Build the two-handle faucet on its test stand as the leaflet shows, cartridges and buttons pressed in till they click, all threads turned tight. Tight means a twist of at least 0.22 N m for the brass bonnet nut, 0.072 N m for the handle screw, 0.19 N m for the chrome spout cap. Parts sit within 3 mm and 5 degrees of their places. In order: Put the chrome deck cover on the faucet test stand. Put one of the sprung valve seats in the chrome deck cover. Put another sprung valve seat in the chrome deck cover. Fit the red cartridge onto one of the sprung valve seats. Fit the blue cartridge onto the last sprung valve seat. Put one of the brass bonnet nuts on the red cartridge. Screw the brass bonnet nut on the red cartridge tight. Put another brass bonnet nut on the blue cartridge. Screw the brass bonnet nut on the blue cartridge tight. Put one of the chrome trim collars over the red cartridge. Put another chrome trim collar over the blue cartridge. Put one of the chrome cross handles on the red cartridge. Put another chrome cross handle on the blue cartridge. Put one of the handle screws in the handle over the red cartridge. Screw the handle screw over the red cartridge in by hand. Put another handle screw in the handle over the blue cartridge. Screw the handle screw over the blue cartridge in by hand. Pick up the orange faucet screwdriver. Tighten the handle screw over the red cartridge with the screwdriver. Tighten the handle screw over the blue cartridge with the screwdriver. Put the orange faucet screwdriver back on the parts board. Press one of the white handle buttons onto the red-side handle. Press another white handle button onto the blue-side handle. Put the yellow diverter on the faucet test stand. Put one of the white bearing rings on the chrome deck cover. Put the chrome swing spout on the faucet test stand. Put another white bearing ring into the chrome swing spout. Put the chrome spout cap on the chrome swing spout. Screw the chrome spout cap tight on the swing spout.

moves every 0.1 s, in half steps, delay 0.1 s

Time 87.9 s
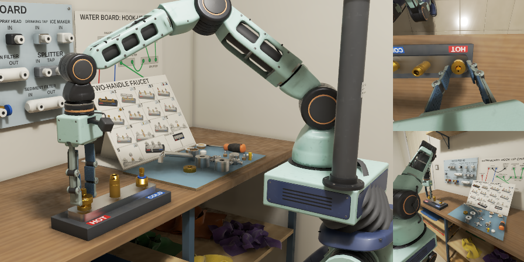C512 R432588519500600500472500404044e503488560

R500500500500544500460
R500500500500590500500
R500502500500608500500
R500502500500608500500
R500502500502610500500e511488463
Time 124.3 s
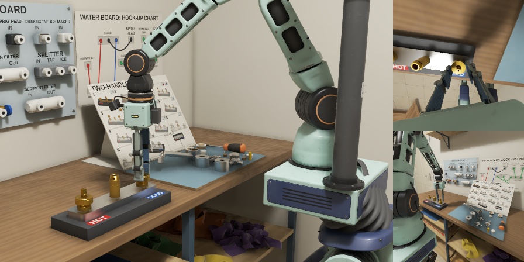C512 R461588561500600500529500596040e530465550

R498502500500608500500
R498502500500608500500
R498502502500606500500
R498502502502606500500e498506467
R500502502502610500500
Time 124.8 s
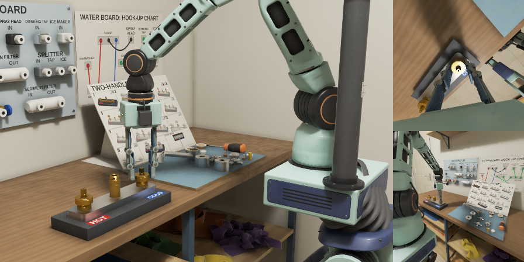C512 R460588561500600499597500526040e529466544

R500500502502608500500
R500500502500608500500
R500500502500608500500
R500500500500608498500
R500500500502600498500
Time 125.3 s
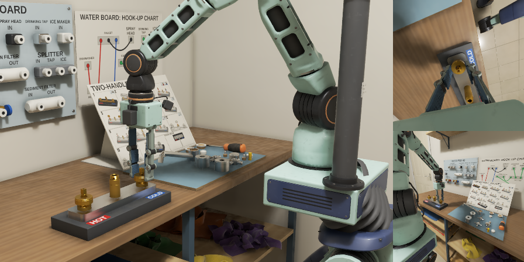C512 R460588561499600499572500431040e528468536

R500500500500562498500e495512473
R500500500500522500500
hold
hold
R500500500500454500510
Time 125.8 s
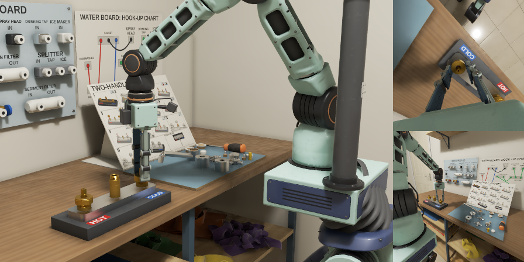C512 R460588561500600500541500409040e528470531

R500500500500410500508
R500500500500394500500
R500500500500390500500
R500500500500390500500
R500500500500392500500
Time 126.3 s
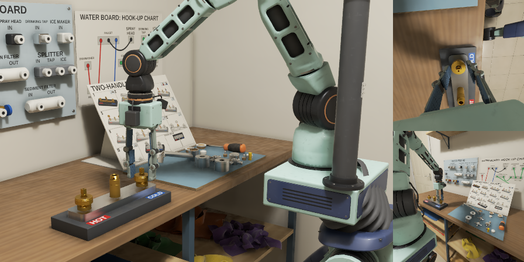C512 R460588561500600500596500471048e528468538

R500500500500394500500
R500500500498392500500
R502500500498392500500
R500500500500392500500e503496519
R500500500500394500500
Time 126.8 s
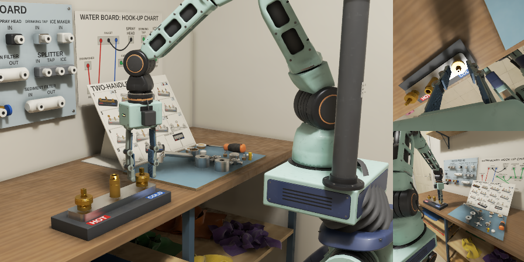C512 R460588561500600500575500566048e529466546

R500500500500394500500
R500500502500394500500
R500500500500390500500
R500500500498392500500
R500500500498394500500
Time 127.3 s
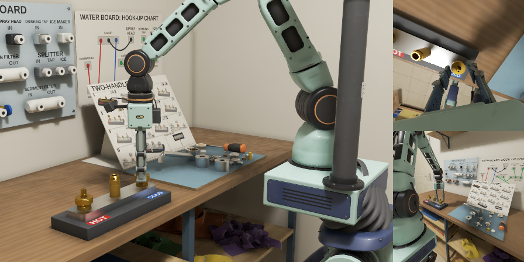C512 R460588561500600500483500599048e530465552

R500500500500392500500
R500500500500392500500e502498514
R500500500500392500500
R500500500500392500500
R500500500500392502500
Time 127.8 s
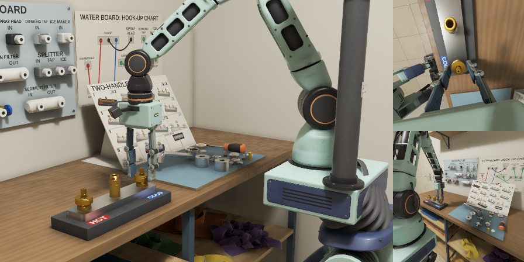C512 R460588561500600500407500537048e530465558

R500500500498394502500
R500500500500394500500
R500500500500392500500
R502500500500392500500
R502500500500400500460
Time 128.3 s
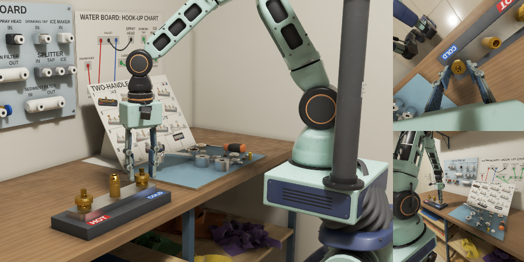C512 R460588561500600500420500440048e530465565

R500500500500438500460e501502506
R498500500500488500460
R500500500500546500490
R500500500500588500490
R500500500500608500490
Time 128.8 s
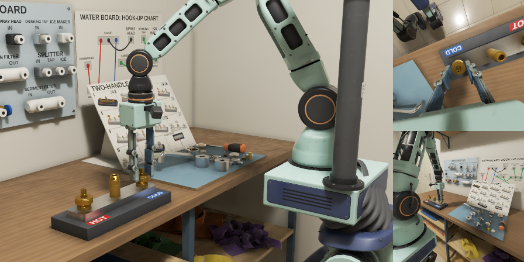C512 R461588561500600500429500430040e530465566

R500500500500610500500
R500500500500612500500
R500500500500610500500
R500500500500608500500
R500500500500610498500
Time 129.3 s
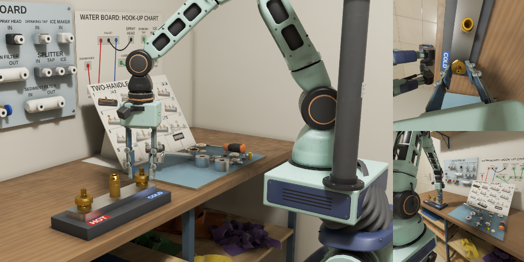C512 R460588561499600500404499526040e530465560

R500500500500610498500
R500500500500610500500e497500471
R500500500500610500500
R500500500500610498500
R500500500500610498500
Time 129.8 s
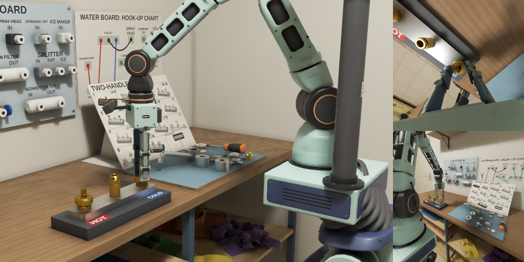C512 R460588561499600500473500596040e530465554

R500500500500610500500
R500500500500608500500
R500500500500612500500
R500500500500610500500
R500500500500608500500
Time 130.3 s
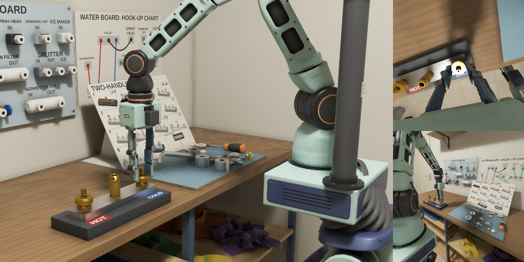C512 R460588561500600500570501571040e529465548

R500500500500610500500e498506467
R500500500500608500500
R500500498502592500500
R500500500502572500500
R500500500500566500500
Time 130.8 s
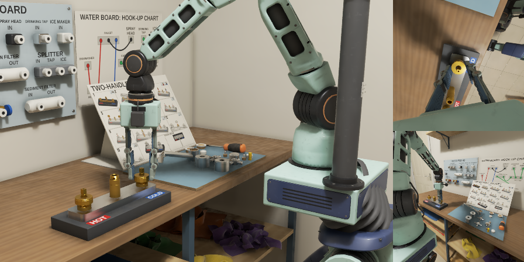C512 R460588561499600500599501486040e529467540

R500500500500564500500
R500500500500564500500
R500500500500566500500
R500500500500564500500
R500500500500558498500
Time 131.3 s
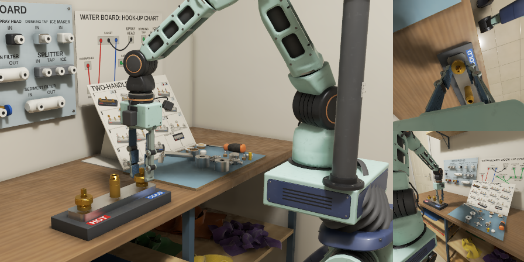C512 R460588561499600500574501433040e528468536

R500500500500538500500
hold
R500500500500504500500
hold
hold
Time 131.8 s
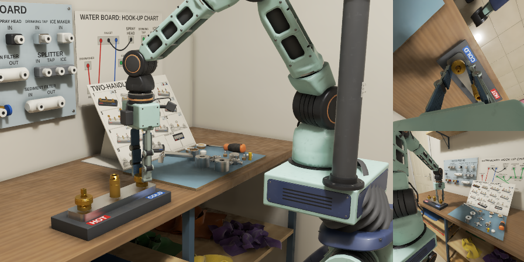C512 R460588561500600500558500419040e528469533

R500500500500454500510
R500500500500416500490
R500500500498438500490
R500500500498482500460
R500500500500518500460
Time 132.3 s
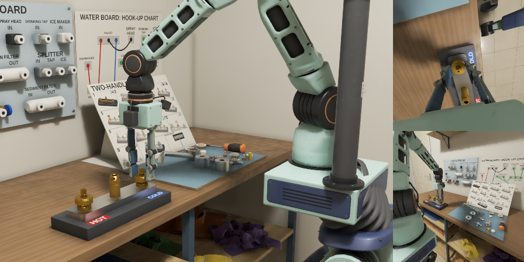C512 R460588561500600499586500448041e528468537

R500500500500538500500
R500500500500546500500
R500500500500548500500e498508477
R500500500500550500500
R500500500500546500500
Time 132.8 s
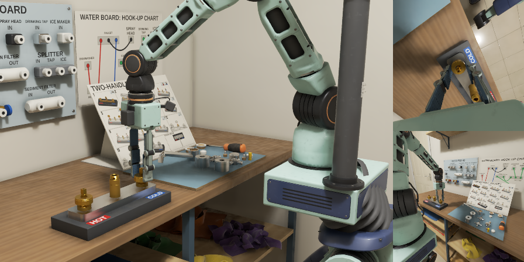C512 R460588561499600499563500422041e528469534

R500500500500528500500
R500500500500510500500
hold
hold
R500500500500476500510
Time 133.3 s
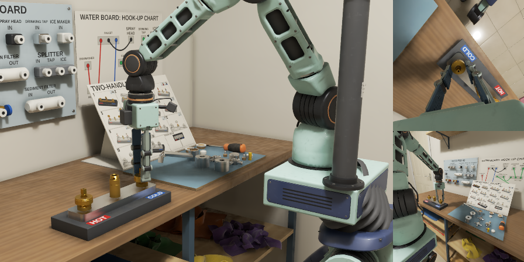C512 R460588561499600499549500413039e528470532

R500500500500452500509
R500500500500442500500
R500500500500444500460
R500500500500466500460
R500500500500494500460
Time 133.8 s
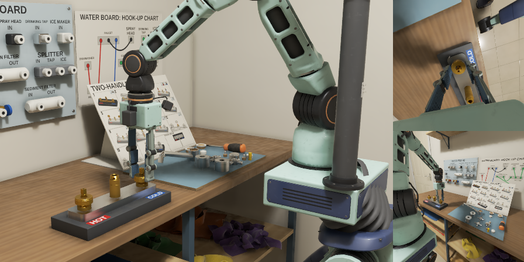C512 R460588561500600500580500440040e528468536

R500500500500520500490
R500500500500536500490
R500500500500544500490
R500500502500548500500
R500500502500550500500
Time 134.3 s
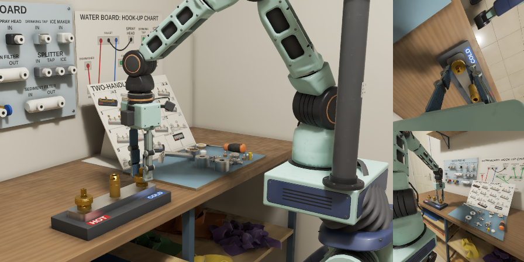C512 R460588561500600499564500423041e528469534

R500500500500544500500
R500500500500528500500
hold
hold
hold
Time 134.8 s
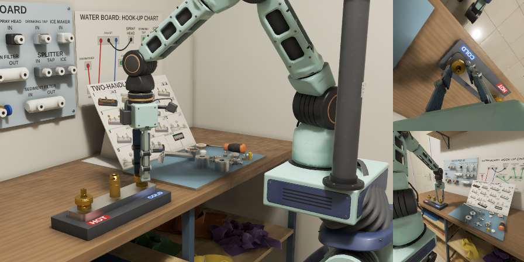C512 R460588561500600499543499410039e527470532

hold
R500500500500504500511
hold
hold
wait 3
R500474500500500500509
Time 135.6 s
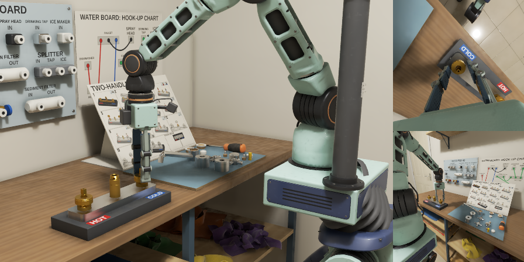C512 R460588561500600499541499409051e527470532

R503448505500496500500
R517436519500484500500
R530446538500468500500
R545472559500450500500
R556496573500436498500
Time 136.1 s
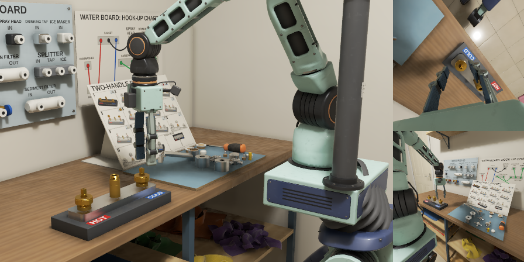C512 R464577565499600499552500415060e535464537

R561510578500432498500
R565514581500430498500
R565514581500430498500
R565514581500428498500
R563512580500430500500
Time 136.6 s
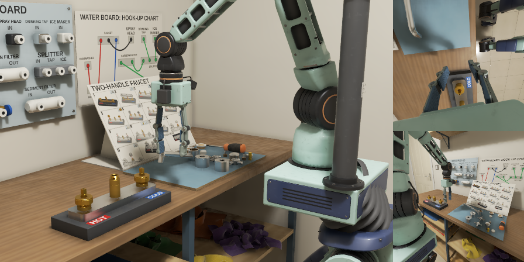C512 R481578586500600499593500462060e543459550

R563514580502430500500e513496529
R565514582502428500500e508498526
R563514578500430498500
R563514580500430498500
R563514580500430498500
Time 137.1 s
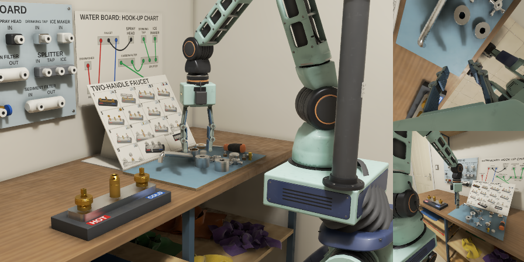C512 R498582608500600500596500528060e546458559

R563514580502430500500
R560516576502432500500
R545524555500450498500
R528530535500468498500
R511522516502484500500
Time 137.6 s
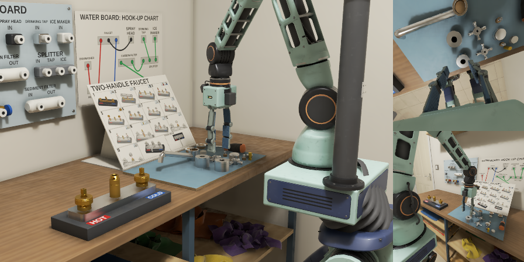C512 R514587628500600500563500577060e545459569

hold
hold
hold
R500518500500502498500
R500536500
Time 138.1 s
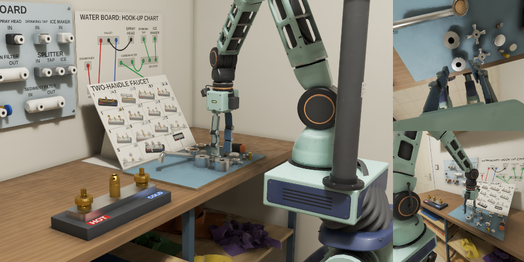C512 R516590630500600500558500582060e543460571

R500542498
R500536500
R500522500
hold
R500500498
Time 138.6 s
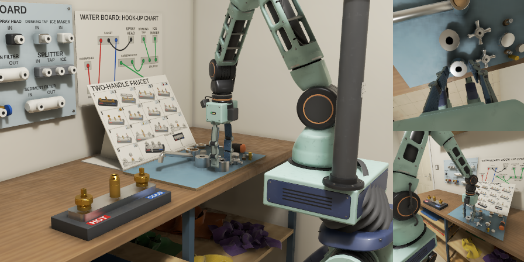C512 R516599630501600500558499581060e537464575

R500500498500500500460
R500500500498500500460
R500500500500500500460
R500500500500500500460
R500500500500500500490
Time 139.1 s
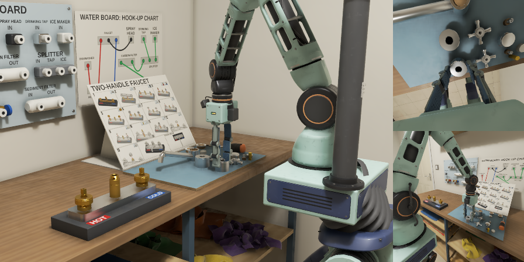C512 R516598630501600500558500581047e537464575

R500500500500500500490
R500500500500500500490
hold
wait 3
R496474497
R492450490
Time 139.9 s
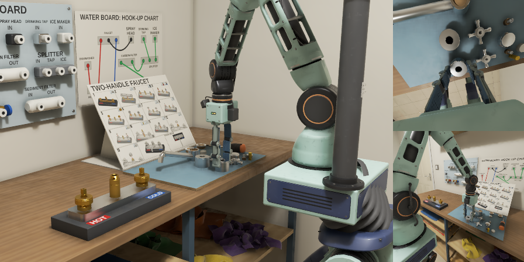C512 R516598630501600500558500581046e537464575

R472444465
R450456436
R437466422
R433474417
R433478417
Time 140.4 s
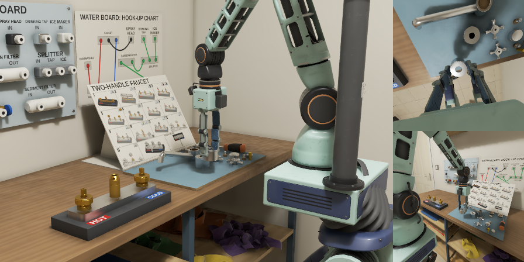C512 R504586616501600501558499581046e546459565

R433478417e504496468
R434476415
R434478415500498502500
R433478417
R434476415
